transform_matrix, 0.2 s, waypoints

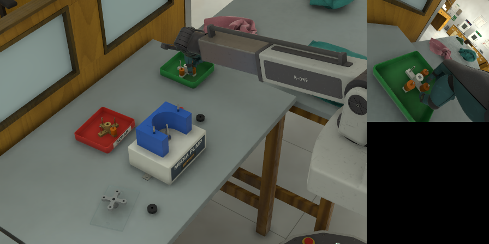R 763 -232 35, 0 0 -100, 27 -96 0, 12, tips 15 25 122, 15 70 123, 7 34 81, -8 30 72, -18 31 64. Base. Camera -203 1195 1337, 43 -60 -67, -82 -57 -2
matrix: 0.964 0.267 -0.005 0.763 0.267 -0.964 0.003 -0.232 -0.004 -0.004 -1.000 0.035; gripper: 0.012; thumb: 0.015 0.025 0.122; index: 0.015 0.070 0.123; middle: 0.007 0.034 0.081; ring: -0.008 0.030 0.072; little: -0.018 0.031 0.064
base: 0.000 0.000 0.000

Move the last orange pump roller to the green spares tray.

gripper: 0.013; thumb: 0.015 0.024 0.122; index: 0.015 0.071 0.123; middle: 0.006 0.035 0.083; ring: -0.008 0.031 0.075; little: -0.017 0.031 0.069
